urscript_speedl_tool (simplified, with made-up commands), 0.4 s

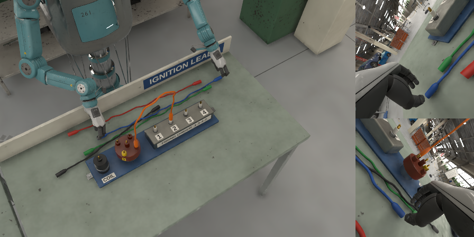R -340 1332 776, -17 97 -18, 52 -7 -85, 30, tips 15 24 125, 21 69 126, 4 69 125. L 244 1331 1142, 24 97 7, -53 7 84, 29, tips 15 -25 124, 21 -69 125, 4 -69 125. Base. Camera 1390, 1 84 54, 100 -2 0

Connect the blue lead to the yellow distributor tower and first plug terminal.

right: speedl(in_tool([0.054, -0.007, 0.070, 0.02, 0.00, 0.07]), a=5)
right: rq_move(211)
right: set_thumb([0.000, 0.018, 0.000])
right: set_index([0.000, -0.018, 0.000])
right: set_middle([0.000, -0.011, 0.000])
left: speedl(in_tool([0.055, 0.005, 0.069, -0.01, 0.00, -0.04]), a=5)
left: rq_move(200)
left: set_thumb([0.000, -0.011, 0.000])
left: set_index([0.000, 0.008, 0.000])
left: set_middle([0.000, 0.013, 0.000])
set_base([0.000, 0.000, 0.000])
